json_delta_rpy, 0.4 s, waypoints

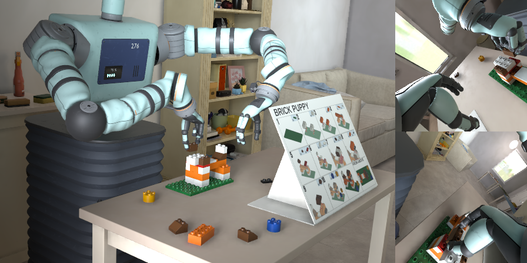R 334 64 116, 1 0 -100, 3 100 0, 17, tips 14 17 104, 14 55 105, 5 38 53. L 499 99 160, 0 0 -100, 4 100 0, 58, tips 13 -4 104, 18 -75 105, 4 -75 105. Base. Camera 1219 -1027 467, -61 76 -22, 77 63 5

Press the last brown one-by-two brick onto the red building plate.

{"right": {"position": {"x": 0.3, "y": -1.5, "z": -7.6}, "rotation": {"roll": 0.0, "pitch": -0.3, "yaw": 0.4}, "grip": 0.02, "thumb": {"thumb_x": 1.1, "thumb_y": 17.6, "thumb_z": -4.1}, "index": {"index_x": 2.1, "index_y": -16.5, "index_z": -5.3}, "middle": {"middle_x": 0.0, "middle_y": -0.5, "middle_z": 0.4}}, "left": {"position": {"x": 0.2, "y": 0.1, "z": -0.1}, "thumb": {"thumb_x": 0.1, "thumb_y": 0.2, "thumb_z": 0.0}, "index": {"index_x": 0.0, "index_y": -0.8, "index_z": -0.1}, "middle": {"middle_x": 0.0, "middle_y": -0.8, "middle_z": 0.0}}}
